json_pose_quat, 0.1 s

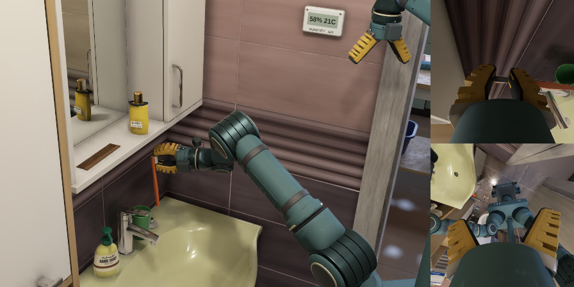R 393 11 1451, 0 0 -100, 0 -100 0, 87. L 643 534 1075, 32 94 -9, 3 -11 -99, 22. Camera -792 613 1834, 88 -15 -44, -15 -99 4
{"right": {"position": [0.393, 0.011, 1.451], "rotation": [0.000, -1.000, 0.001, -0.001], "gripper": 0.087}, "left": {"position": [0.643, 0.534, 1.075], "rotation": [0.661, -0.733, 0.097, -0.128], "gripper": 0.022}}

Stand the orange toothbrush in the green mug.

{"left": {"position": [0.666, 0.574, 1.065], "rotation": [0.676, -0.720, 0.114, -0.110], "gripper": 0.019}}
